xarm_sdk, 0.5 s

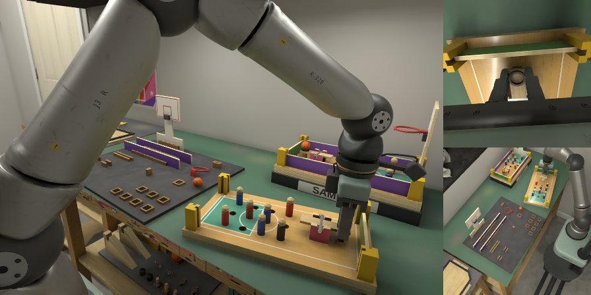R 465 -328 899, 0 1 -100, -97 -23 0, 23. Base. Camera -36 -403 1221, 76 56 -33, 60 -80 1
arm.set_servo_cartesian([464.8, -327.7, 898.7, -179.8, 0.8, -76.6])
arm.set_gripper_position(179)
base.move(0.0, 0.0, 0.0)

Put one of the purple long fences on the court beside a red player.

arm.set_servo_cartesian([464.7, -327.7, 909.7, -179.8, 0.8, -76.6])
arm.set_gripper_position(310)
